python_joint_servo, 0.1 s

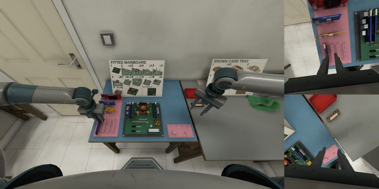R joints 86 67 -101 132 -101 80 -69, 435 -331 173, 0 0 -100, -71 -71 0, 50. L joints 80 56 -111 131 -115 72 -100, 414 272 83, 0 0 -100, 0 -100 0, 22. Torso joints 801. Base. Head 0 52. Camera 130 0 720, 61 0 -79, 0 -100 0
right.servo_j([1.500, 1.166, -1.762, 2.301, -1.769, 1.398, -1.201])
right.gripper.move(0.050)
left.servo_j([1.395, 0.985, -1.944, 2.294, -2.006, 1.254, -1.743])
left.gripper.move(0.022)
torso.move(0.801)
base.move(0.000, 0.000, 0.000)
head.move(-0.001, 0.906)

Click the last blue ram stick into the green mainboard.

right.servo_j([1.501, 1.164, -1.762, 2.299, -1.769, 1.398, -1.201])
left.servo_j([1.408, 1.054, -1.981, 2.297, -2.019, 1.227, -1.800])
